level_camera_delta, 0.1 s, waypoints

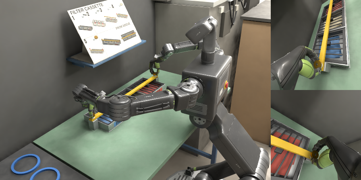R 98 819 1740, -2 100 1, -69 -2 72, 23, tips 13 27 124, 24 64 125, 6 67 126, -10 43 56, -22 42 51. L -277 817 1245, 0 100 0, -1 0 -100, 23, tips 15 -27 124, 24 -65 125, 6 -66 125, -10 -43 56, -22 -42 51. Base. Camera 915, -2 48 88, 100 5 0

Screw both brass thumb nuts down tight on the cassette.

R502500501500511500485t504514497i499495498m499491497r500500500l500500500 L499500501500511499485t500479493i498508498m500509497r500500500l501501501 B500500500
